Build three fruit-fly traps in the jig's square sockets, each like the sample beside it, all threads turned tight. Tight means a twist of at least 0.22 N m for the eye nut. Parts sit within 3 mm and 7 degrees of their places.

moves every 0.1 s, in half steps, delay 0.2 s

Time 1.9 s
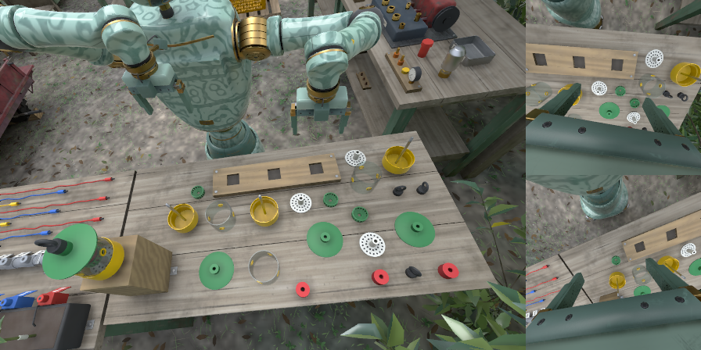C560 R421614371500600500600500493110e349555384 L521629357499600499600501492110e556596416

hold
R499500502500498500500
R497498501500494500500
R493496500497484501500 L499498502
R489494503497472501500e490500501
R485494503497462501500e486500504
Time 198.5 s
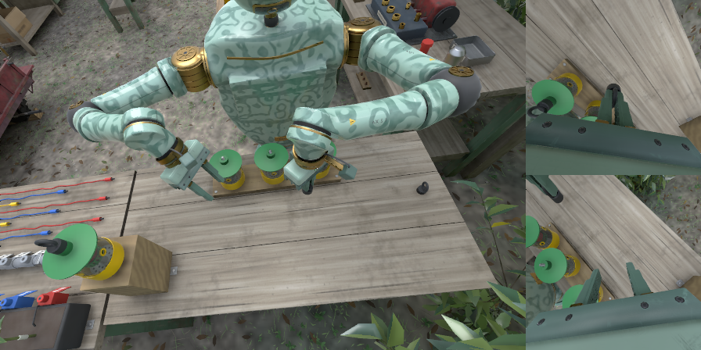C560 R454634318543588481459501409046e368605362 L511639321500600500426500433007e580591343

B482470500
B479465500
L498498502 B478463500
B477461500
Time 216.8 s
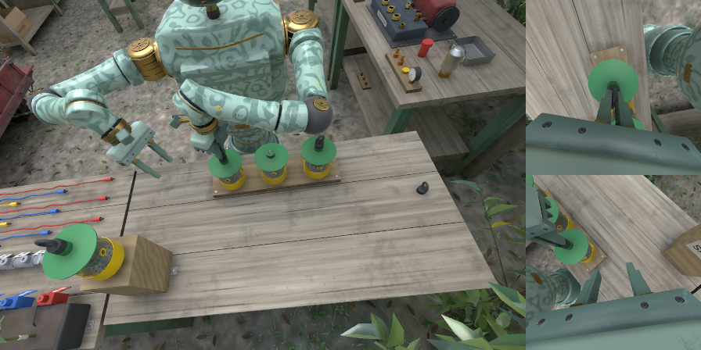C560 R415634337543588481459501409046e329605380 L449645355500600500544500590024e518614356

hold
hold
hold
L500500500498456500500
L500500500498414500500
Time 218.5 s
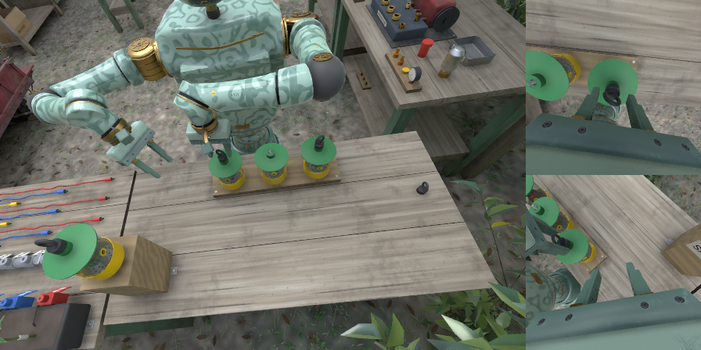C560 R415634337543588481459501409046e329605380 L449646355500600500400500494048e521588358

L500498502500394500500
L500500502500402500460
L500500500500434500460
L500498500500470500463
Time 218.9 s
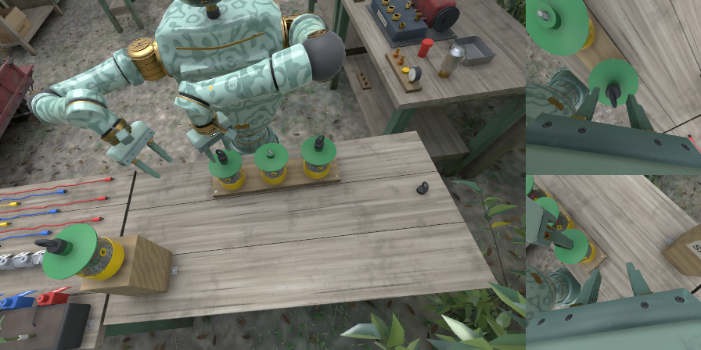C560 R415634337543588481459501409046e329605380 L449646355500600500432500426048e520578361

hold
hold
hold
L502498502500500500497
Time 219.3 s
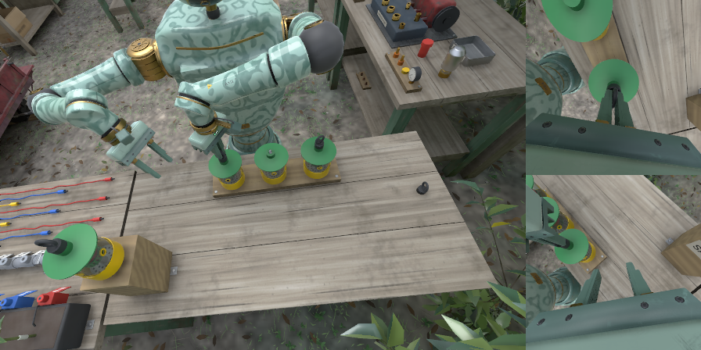C560 R415634337543588481459501409046e329605380 L449646355500600500450500413007e519574363

L502498502500500500505
hold
L500498500
L500498500500506500500
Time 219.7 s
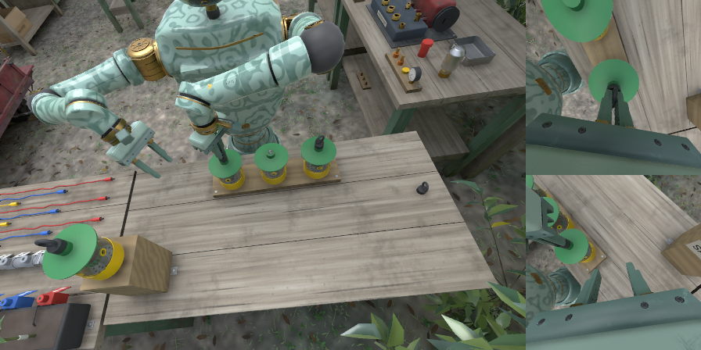C560 R415634337543588481459501409046e329605380 L449646355500600500450500414007e519574363

L500498502500544500500
L500498502500584500500
L500500502500602500500
L500500502500606502500
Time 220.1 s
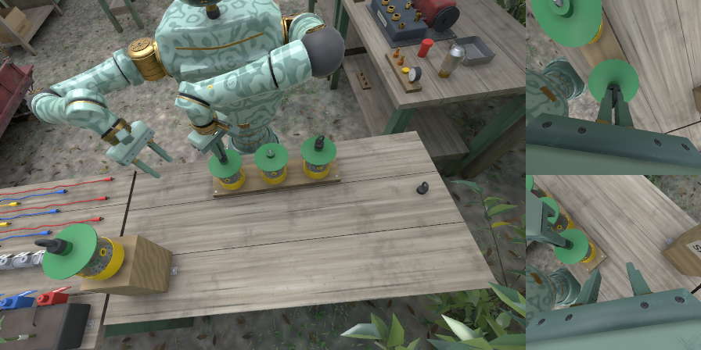C560 R415634337543588481459501409046e329605380 L449646355500600500432500426007e519576362

L500498502500606502500
L500498502500608502500
L498498502500606500500
L498500502500606502500
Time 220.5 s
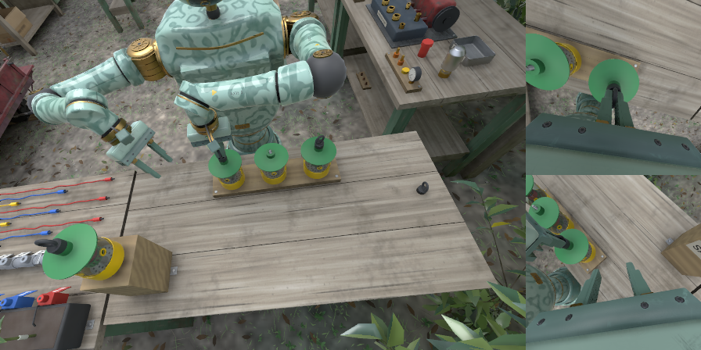C560 R415634337543588481459501409046e329605380 L449646355500600500400500505007e521589358

L498500502500606502500
L500500502500606502500
L498500502500606502500
L498500502502606502500
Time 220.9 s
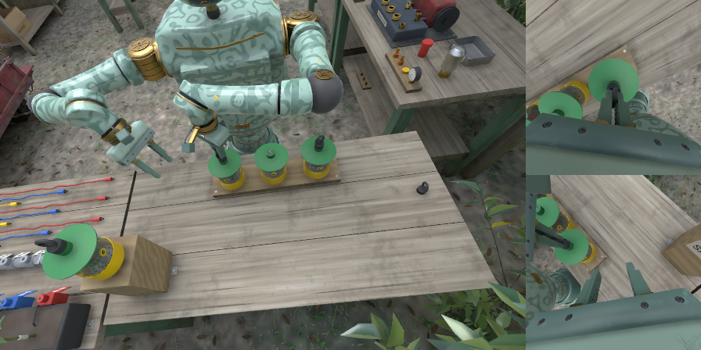C560 R415634337543588481459501409046e329605380 L449646355501600500426501568007e521596357

L498500502502608502500
L498500504502608502500e492556499
L498500504502606502500
L498500504502606502500
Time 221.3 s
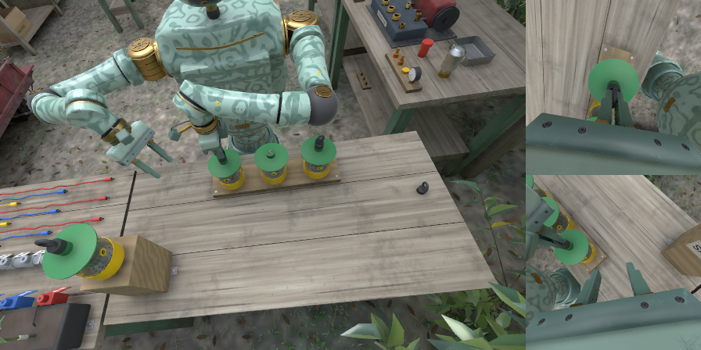C560 R415634337543588481459501409046e329605380 L450646355501600500496500600007e520606356

L498500504502606502500
L500500504502600502540
L500500504502568502540
L500500504502530500520
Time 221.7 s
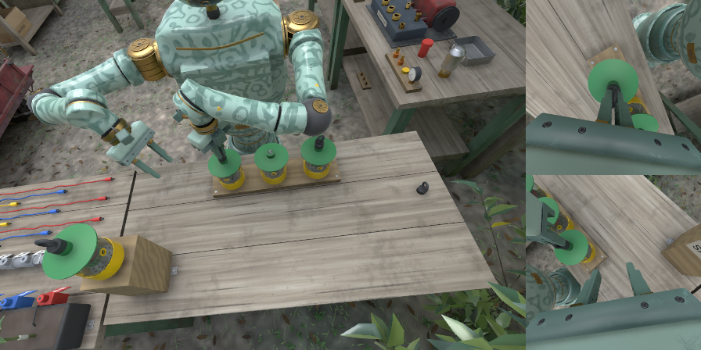C560 R415634337543588481459501409046e329605380 L449646355500600499567500574012e517615356

L500500502500508500500
hold
hold
hold
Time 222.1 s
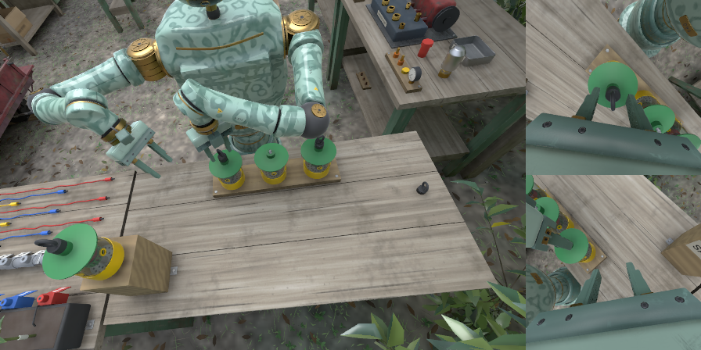C560 R415634337543588481459501409046e329605380 L449646355500600500582500557048e516618357

L500498500500458500500e502490500
L500498500500414500500
L500498500500394500500
L500500502500394500500
L500500500500394500500e512460497
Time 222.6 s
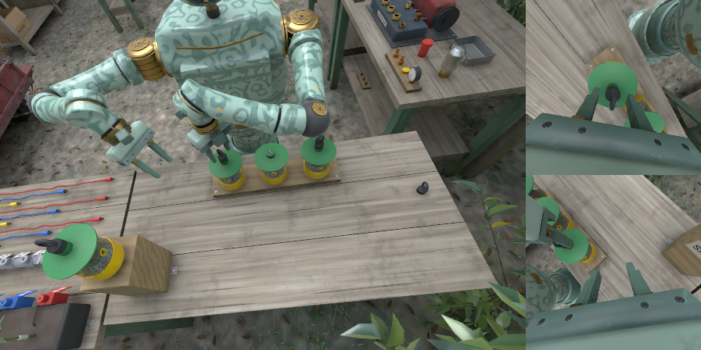C560 R415633337543588481459501409046e329605381 L449646355500600500561500579048e517616356

L500498500500396500500
L502498500500396500500
L502498502500394500500
L500500502500396500500
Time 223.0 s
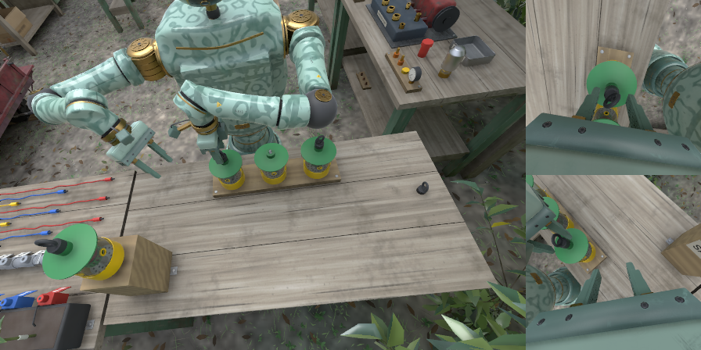C560 R415634337543588481459501409046e329605380 L449646355500600500488500599048e520607356

L500498500500396500500
L500498500500396500500
L500498500500394500500
L500498500500394500500
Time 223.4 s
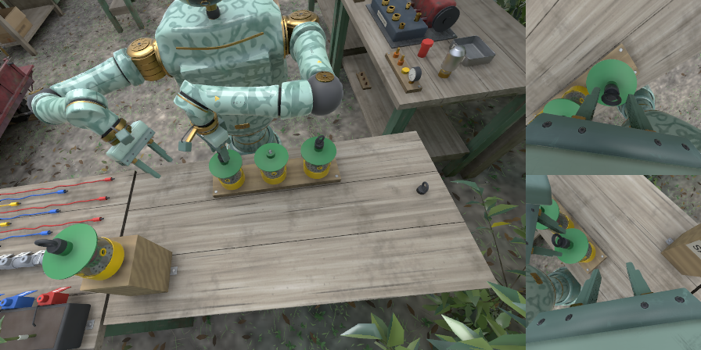C560 R415634337543588481459501409046e329605380 L449646355500600500422500563048e521596357

L502498500500394500500
L502498502500396500500
L500498502500402500460
L500500500500434500460
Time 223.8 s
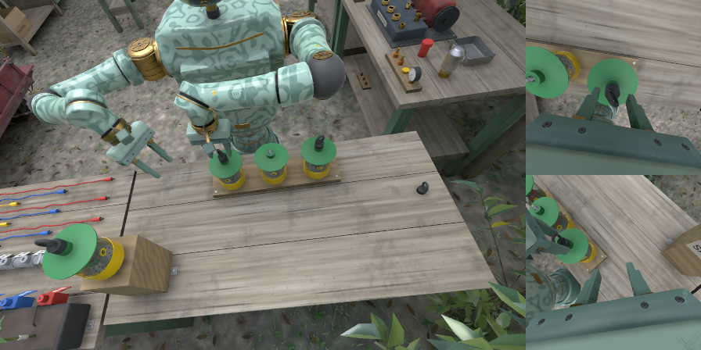C560 R415634337543588481459501409046e329605380 L449646355500600500401500489048e521586359

L500500500500470500474
L500500500500492500497
hold
hold
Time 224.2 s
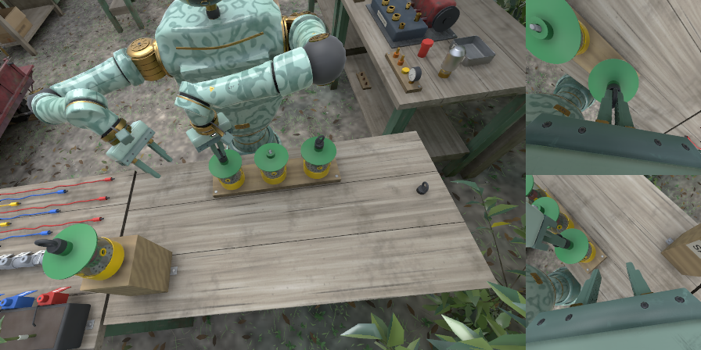C560 R415634337543588481459501409046e329605380 L449646355500600500418500443007e520579361

L500500502500542500500
L500500502500584500500
L500500502500602500500
L500500502500604502500
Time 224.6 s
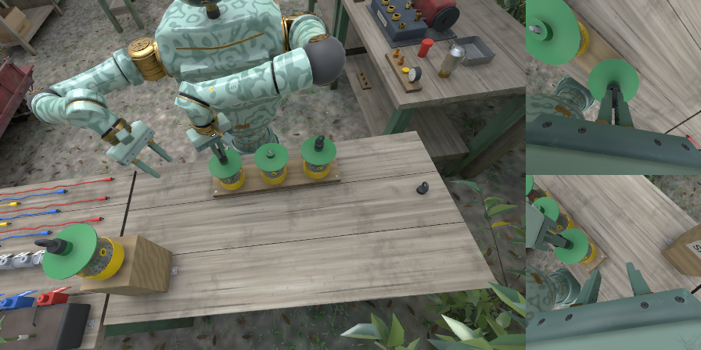C560 R415634337543588481459501409046e329605380 L449646355500600500412500452007e520581360

L500500502500604502500
L498500502500604502500
L498500502500602502500
L498500502502602502500
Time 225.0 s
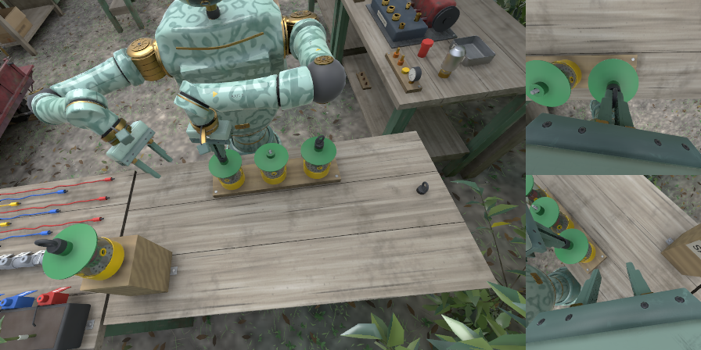C560 R415634337543588481459501409046e329605380 L450646355500600500403500525007e521590358

L498500502502602502500e497558494
L498500502502602502500
L498500502500602502500
L498500504500602502500
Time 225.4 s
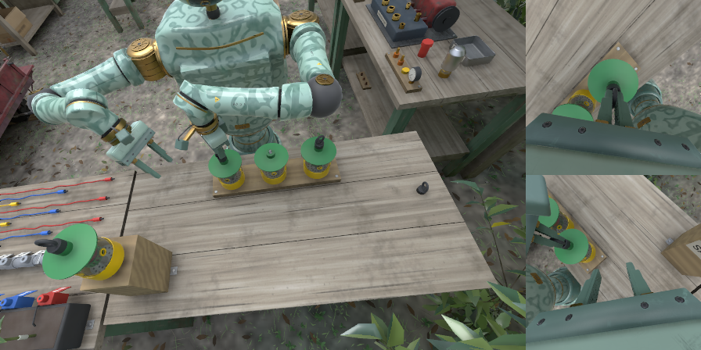C560 R415634337543588481459501409046e329605380 L450646355501600500447500585007e520601356

L498500504502602502500
L498500504502602502500
L498500504502602504500e490552505
L498500504504596504540
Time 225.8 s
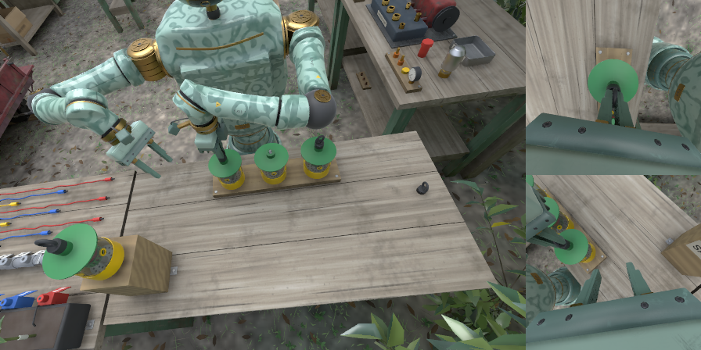C560 R415634337543588481459501409046e329605380 L450646355501600499519500598007e519609356

L498500504504566502540
L498500502502530502527
hold
hold
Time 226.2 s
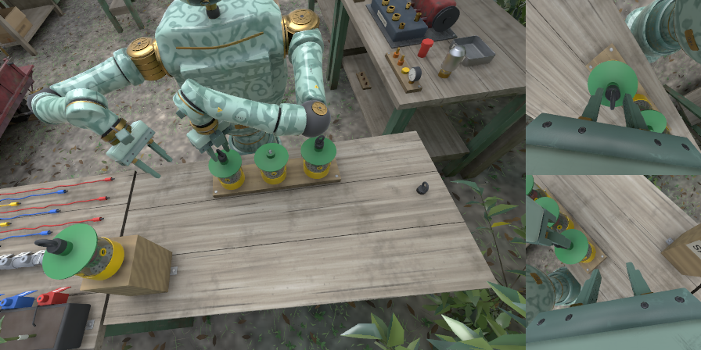C560 R415634337543588481459501409046e329605381 L449646355500600500574500567047e516617357

L502498502500456500500
L502498500500414498500e510472497
L500500500500396498500
L500500500500394500500
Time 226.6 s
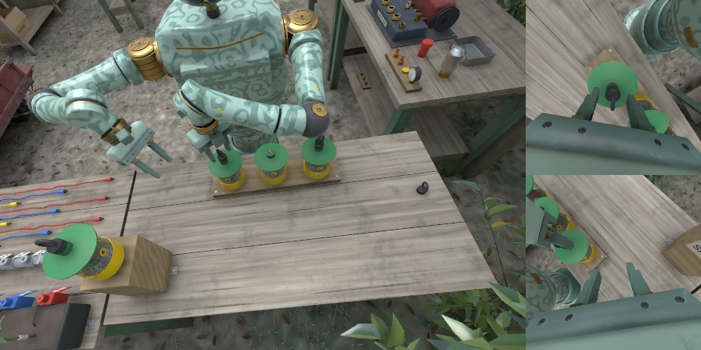C560 R415634337543588481459501409046e329605381 L449646355500600500569500573048e517617357

L500498500498396500500
L500498500498396500500
L500498500500394500500
L500498502500394500500
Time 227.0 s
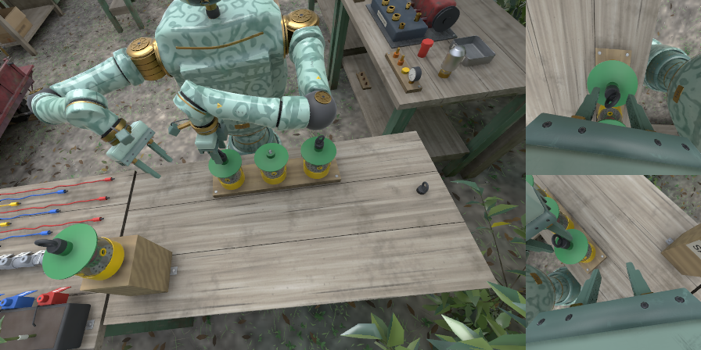C560 R415634337543588481459501409046e329605381 L449646355500600500499500600048e519608356

L502498500500396500500
L502498500500396500500
L500498500500394500500
L500500502500396500500e503462506
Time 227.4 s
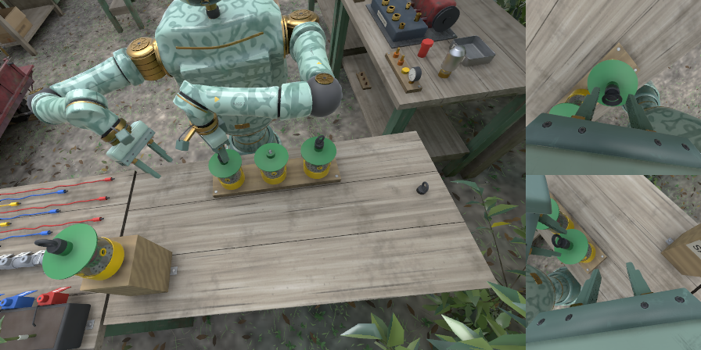C560 R415634337543588481459501409046e329605381 L449646355500600500423500563048e521595357

L500500502500396500500
L502498500500394500500
L500496500500394500500
L500498502500402500460
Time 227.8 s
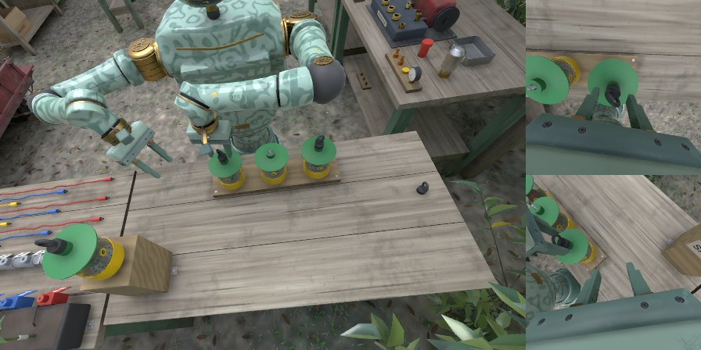C560 R415634337543588481459501409046e329606380 L449646355500600500400500501048e521588358

L500500500500434500460
L500500500500470500473
hold
hold
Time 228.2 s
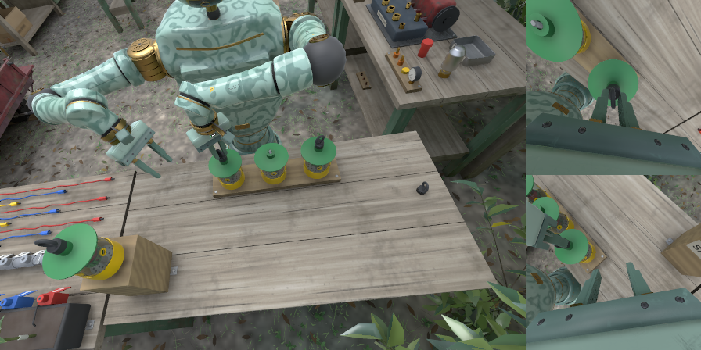C560 R415634337543588481459501409046e329605380 L449646355500600500421500439007e520579361

L500500502500500500497
hold
hold
L500500500500546500500
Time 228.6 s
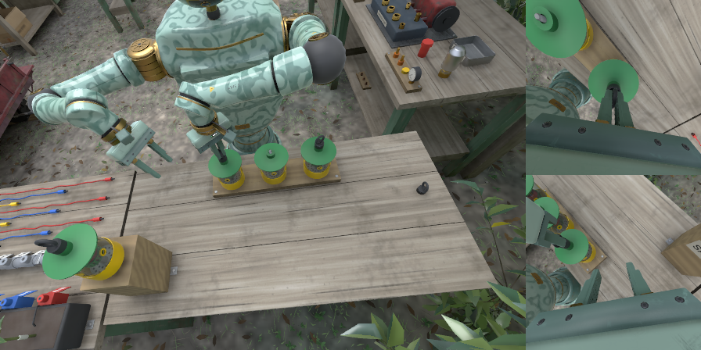C560 R415634337543588481459501409046e329605380 L449646355500600500424500435007e520579361

L500500502500590500500
L500500502500608500500
L500500502500608502500
L500500502500608502500
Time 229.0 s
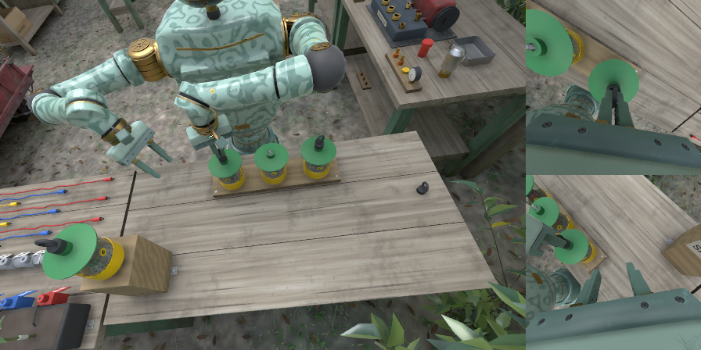C560 R415634337543588481459501409046e329605380 L449646355500600500404500472007e521583359

L498500502500610502500
L498500502500610502500
L498500500502608502500
L498500502502608502500
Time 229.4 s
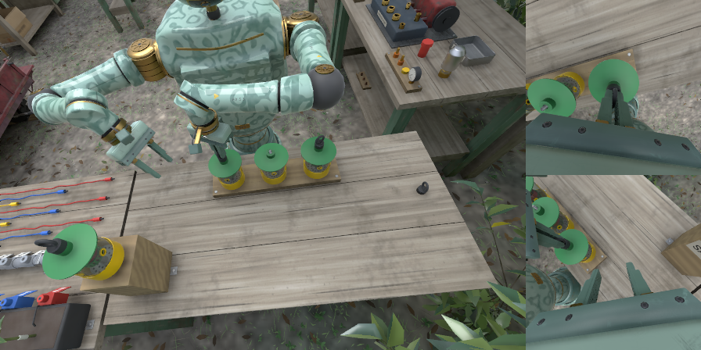C560 R415634337543588481459501409046e329605380 L450646355501600500413501549007e521593357

L498500502500608502500
L498500504500608502500
L498500504502610502500
L498500504502610502500
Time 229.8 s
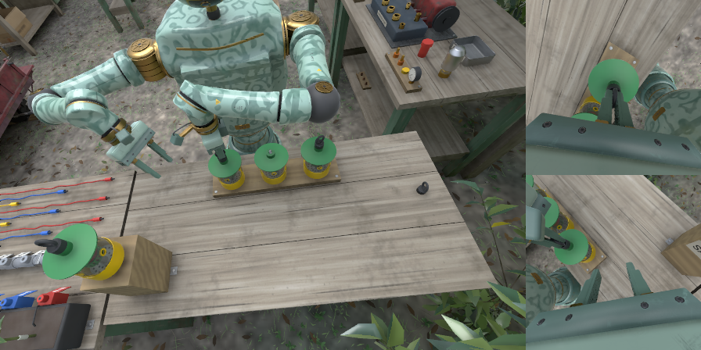C560 R415634337543588481459501409046e329605380 L450646355501600500474501597007e520603356

L498500504502608504500e490556505
L498500504502608504500
L498500504502600502540
L498500504504566502540
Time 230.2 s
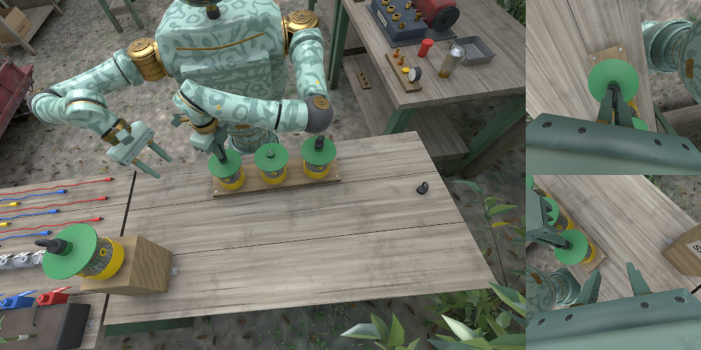C560 R415633337543588481459501409046e329605380 L450646355501600499552500586007e518613356

L498500504504532502536
hold
hold
hold
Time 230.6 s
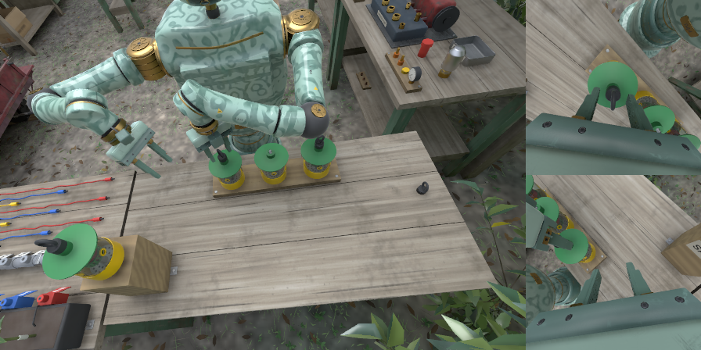C560 R415634337543588481459501409046e329605381 L449646355500600500582500557048e516618357

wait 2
L502500500500456500500
L500500500500414500500e510472495
L500498500498396498500
L500498500500396498500
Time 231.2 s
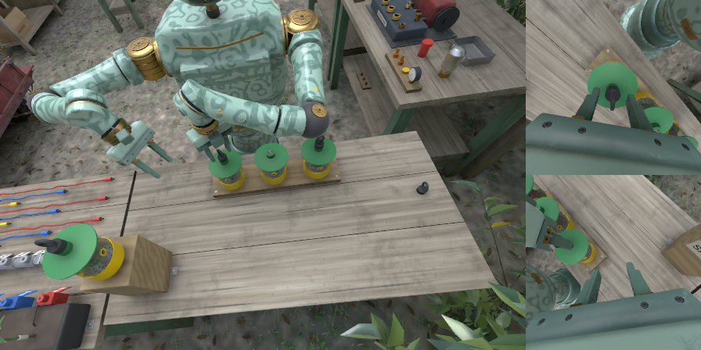C560 R415634337543588481459501409046e329605380 L449646355500600500568500573048e517616356

L500498500500394500500e512460499
L502498500500394502500
L502498500498396500500
L500500502500394500500
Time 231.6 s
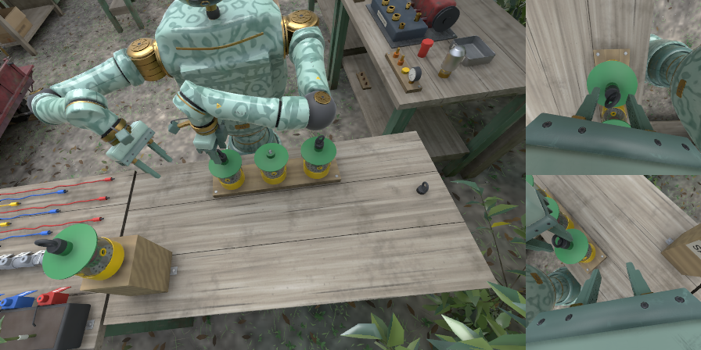C560 R415633337543588481459501409046e329605380 L449646355500600500507500600048e519609356

L500500502500396500500
L500498500500396500500
L500498500500394500500
L500498500500394500500
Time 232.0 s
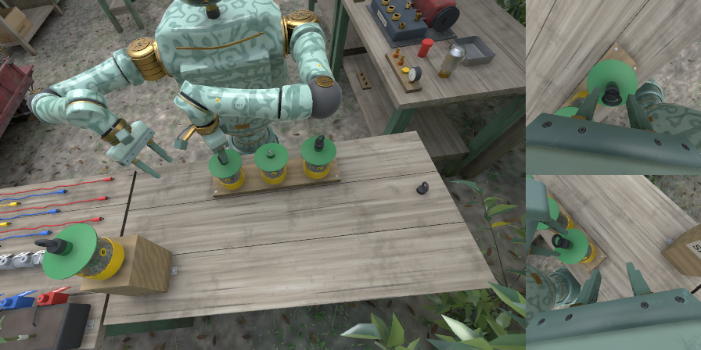C560 R415634337543588481459501409046e329605381 L449646355500600500435500576048e521599356

L502498500500396500500
L502498500500396500500
L500498502500396500500
L500498502500402500460
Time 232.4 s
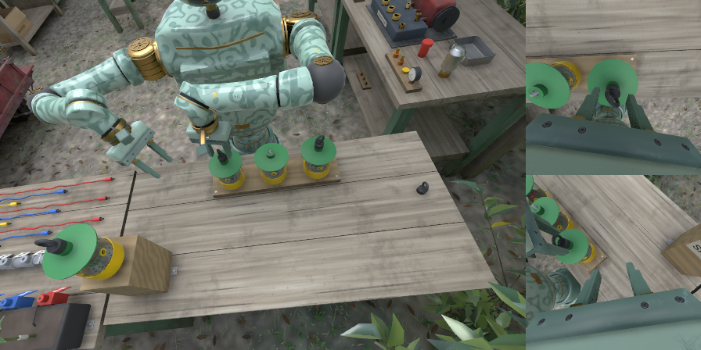C560 R415634337543588481459501409046e329605381 L449646355500600500400500499048e521586359

L500498500500434500460
L500500500500470500464
L500500500500492500500
L500500502
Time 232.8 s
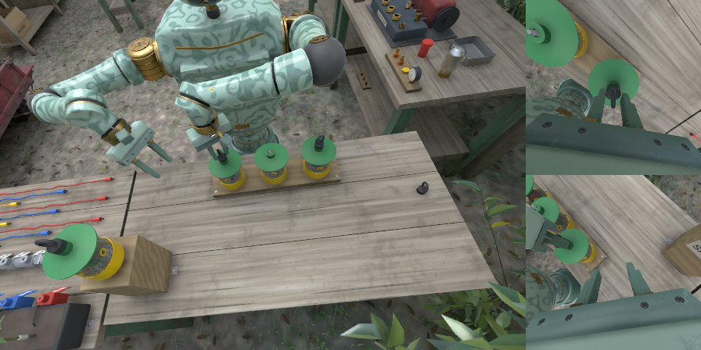C560 R415634337543588481459501409046e329605381 L449646355500600500416500446012e520580361

hold
L500500502500500500497
L500500502500500500505
hold
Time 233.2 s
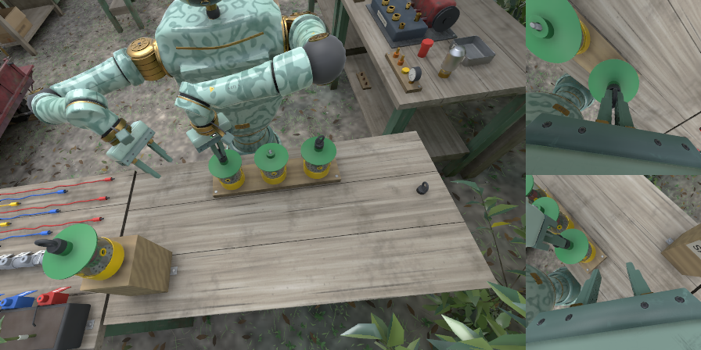C560 R415634337543588481459501409046e329605381 L449646355500600500418500443007e520579361

hold
L500500500500542500500
L500500502500584500500
L500500502500600500500
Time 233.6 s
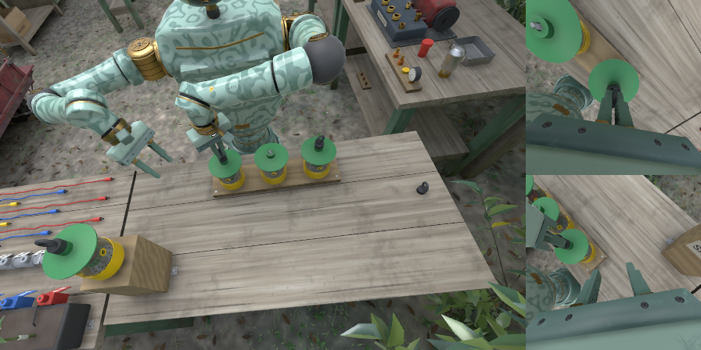C560 R415634337543588481459501409046e329605381 L449646355500600500418500443007e520579361

L500500502500602502500
L500500500500602502500
L498500500502602502500
L498500500502600502500
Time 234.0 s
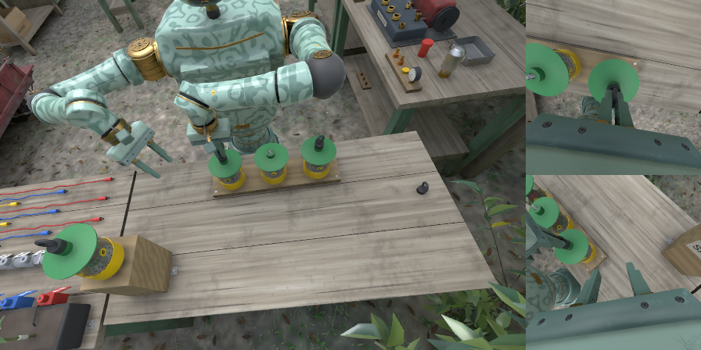C560 R415634337543588481459501409046e329605380 L449646355501600500400501505007e521588358

L498500502500600502500
L498500504500602502500
L498500504500602502500e496556496
L498500502502602502500
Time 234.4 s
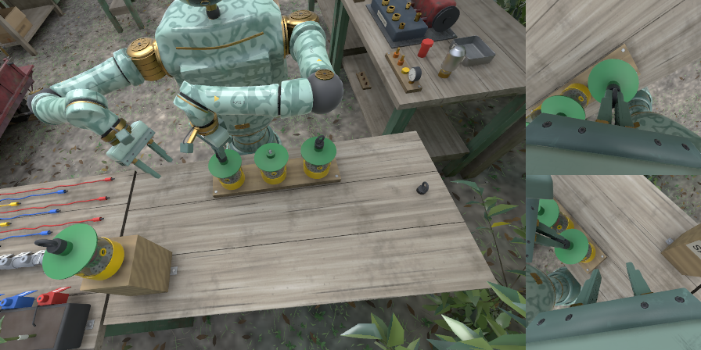C560 R415634337543588481459501409046e329605381 L450646355501600500431500572007e521597356

L498500502502600502500
L498500504502600502500
L498500504502596504540
L498500504502564502540
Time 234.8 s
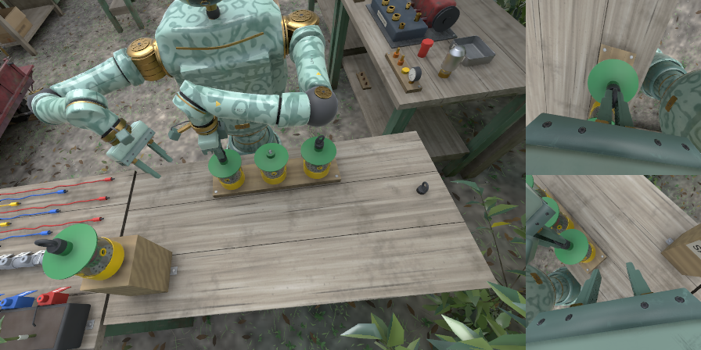C560 R415634337543588481459501409046e329605381 L450646355501600500498500600007e519607356

L500500502502530502530
hold
L500500500500502500500
hold
